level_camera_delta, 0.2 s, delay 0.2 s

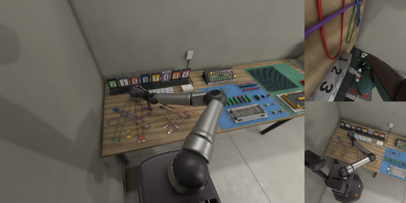R -133 700 652, -17 40 90, -98 -1 -18, 2, tips 20 34 106, 19 58 106, 6 45 62, -10 43 56, -22 42 51. Base. Camera 762, 0 79 61, 100 0 0

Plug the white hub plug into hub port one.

R504504499500500500498t501520490i505480486m500500500r500500500l501499501 B500500500
